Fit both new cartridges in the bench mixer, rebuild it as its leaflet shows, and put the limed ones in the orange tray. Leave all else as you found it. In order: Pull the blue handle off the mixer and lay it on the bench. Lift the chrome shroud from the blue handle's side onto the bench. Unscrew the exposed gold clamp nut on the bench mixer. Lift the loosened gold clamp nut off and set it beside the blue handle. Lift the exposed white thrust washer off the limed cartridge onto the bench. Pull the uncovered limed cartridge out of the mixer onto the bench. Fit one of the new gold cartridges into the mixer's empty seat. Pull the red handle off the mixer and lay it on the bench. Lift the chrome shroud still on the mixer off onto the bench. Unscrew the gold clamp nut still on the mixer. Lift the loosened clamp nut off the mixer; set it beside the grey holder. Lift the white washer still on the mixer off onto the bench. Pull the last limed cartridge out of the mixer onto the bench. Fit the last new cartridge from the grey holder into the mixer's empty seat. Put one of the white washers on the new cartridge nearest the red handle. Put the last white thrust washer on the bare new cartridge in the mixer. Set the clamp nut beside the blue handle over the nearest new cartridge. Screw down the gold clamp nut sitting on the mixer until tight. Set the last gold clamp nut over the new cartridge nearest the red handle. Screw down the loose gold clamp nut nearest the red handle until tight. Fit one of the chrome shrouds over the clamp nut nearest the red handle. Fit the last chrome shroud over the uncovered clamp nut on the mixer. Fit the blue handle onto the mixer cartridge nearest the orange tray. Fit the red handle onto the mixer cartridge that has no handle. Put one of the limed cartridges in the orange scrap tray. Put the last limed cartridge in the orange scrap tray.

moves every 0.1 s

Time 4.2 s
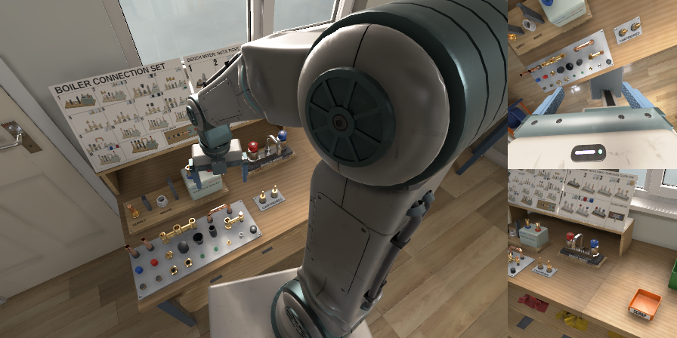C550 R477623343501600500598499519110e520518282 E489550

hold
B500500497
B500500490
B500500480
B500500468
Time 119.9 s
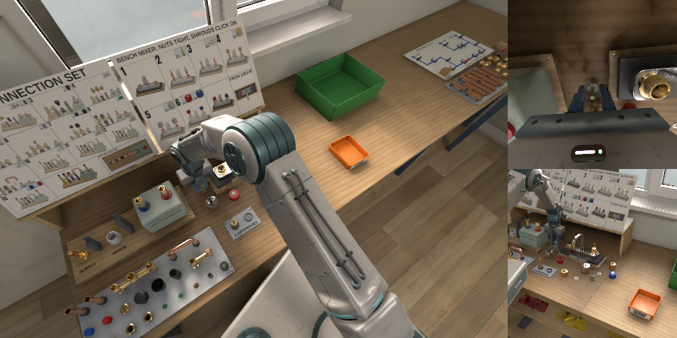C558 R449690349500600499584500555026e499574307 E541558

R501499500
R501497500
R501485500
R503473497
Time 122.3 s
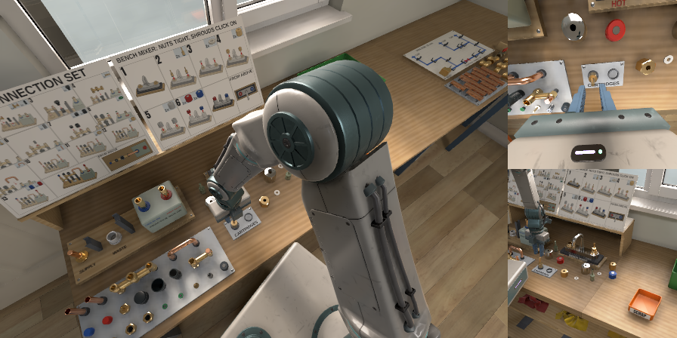C558 R481676315500600499584500555026e515541290 E541558

R501514500
R501527500501500500500
R501531500
R500523500
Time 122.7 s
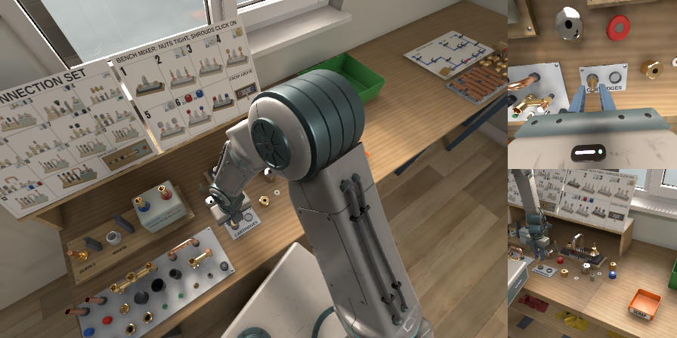C558 R482684315500600500584500555026e510546293 E541558

R500513500
hold
hold
hold
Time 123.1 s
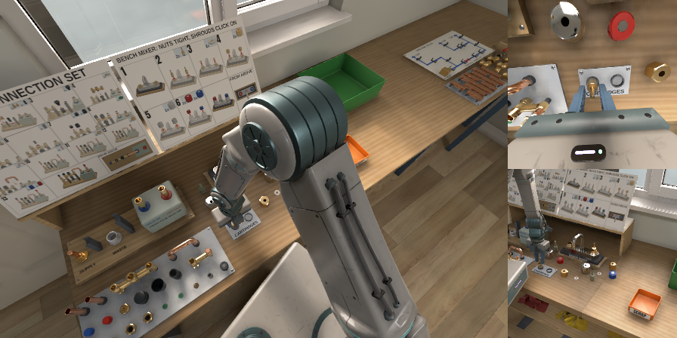C558 R481688315500600500584500555026e508548294 E541558

R500500499500500500474
R500500500
hold
hold
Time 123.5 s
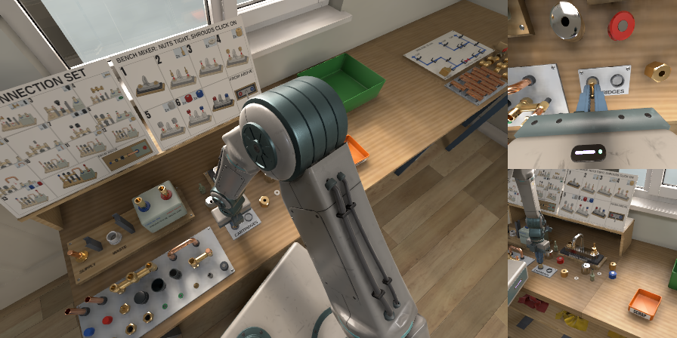C558 R481688315500600500584500555007e508548294 E541558

R500494500
R500483500
R499470504
R497460512
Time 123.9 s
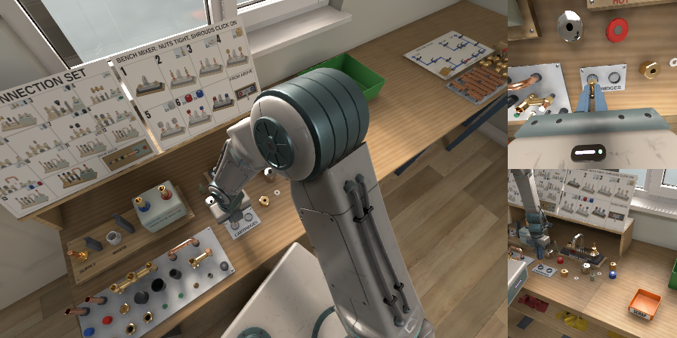C558 R481680316500600500584500555007e512544292 E541558

R494460524
R490466536
R488476544
R487484549500501500500
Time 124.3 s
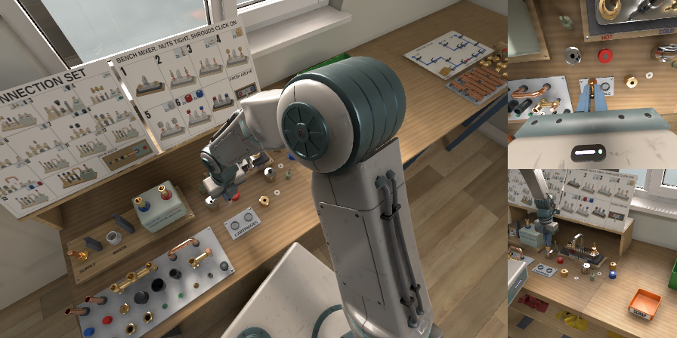C558 R477667331500600500584500555007e519541292 E541558

R486490550
R486495550
R486499550
R487503551
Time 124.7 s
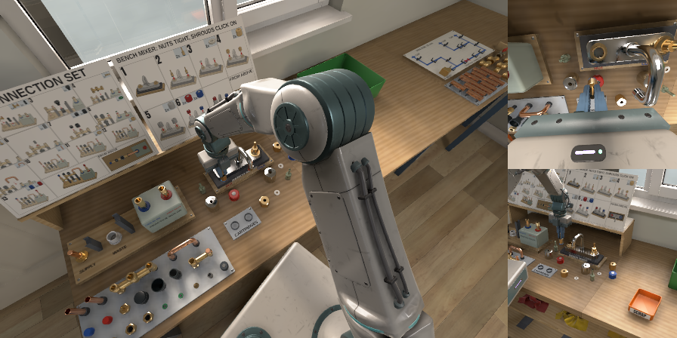C558 R472665349500600500584500554007e518550301 E541558

R489506545
R491509534
R494509520
R497508509
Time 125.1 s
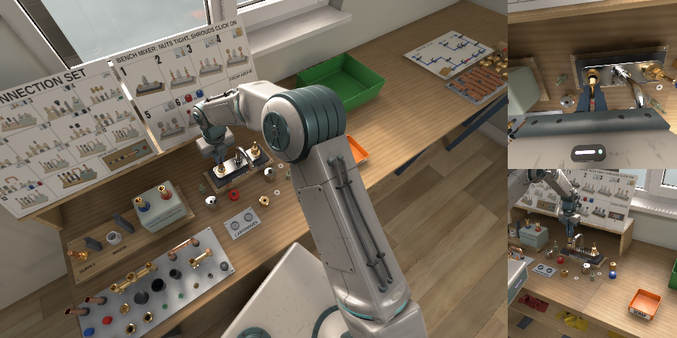C558 R468668364500600500584500554007e515561308 E541558

R499505502
hold
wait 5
R501500500
R501501499
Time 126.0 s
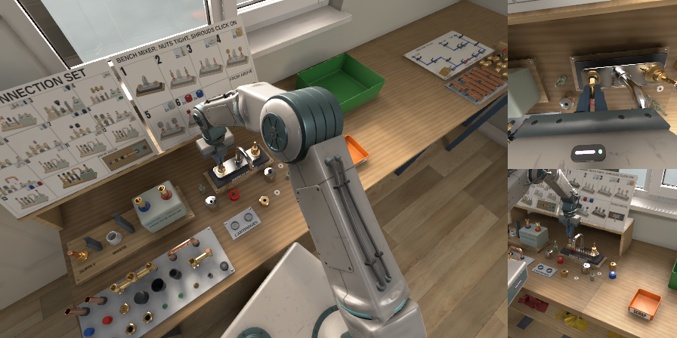C558 R468669365500600500584500554007e515562309 E541558

R501502499
R500503500
R500504500
R500505500
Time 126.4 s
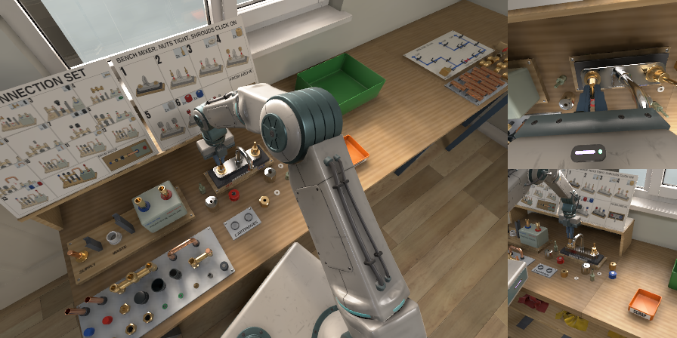C558 R468670365500600500584500554007e515563309 E541558

R501505499
R500505500
R500505500
R500505500
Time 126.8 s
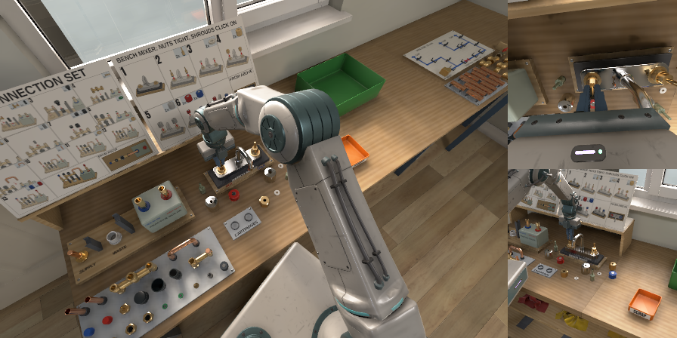C558 R468673365500600500584500554007e514564310 E541558

R500504500
R500504499
R500503500
R501502500
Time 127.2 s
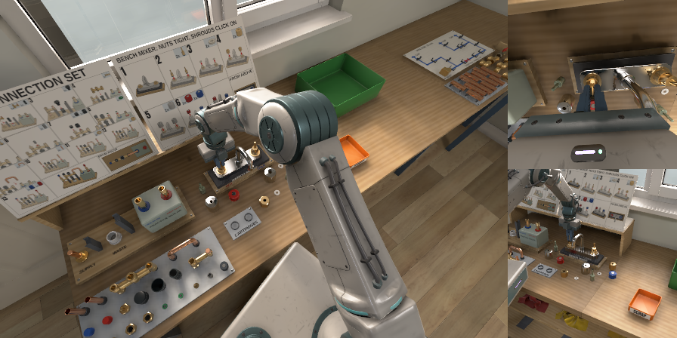C558 R468675364500600500584500554007e514565310 E541558

hold
hold
R500500500500500500519
R500497500
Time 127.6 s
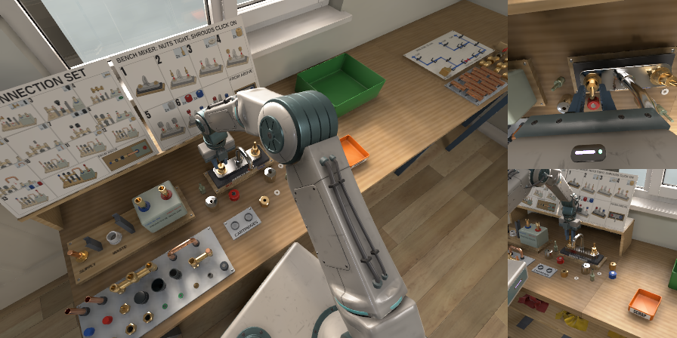C558 R468675364500600500584500554026e514565310 E541558

R500481500
R501463499
R505451498
R513450496500500500512
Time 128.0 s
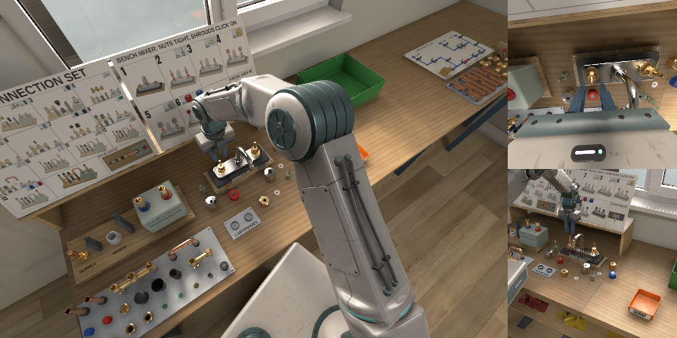C558 R469660364500600500584500554038e516558307 E541558

R527459492
R542472487
R552488484
R555501483
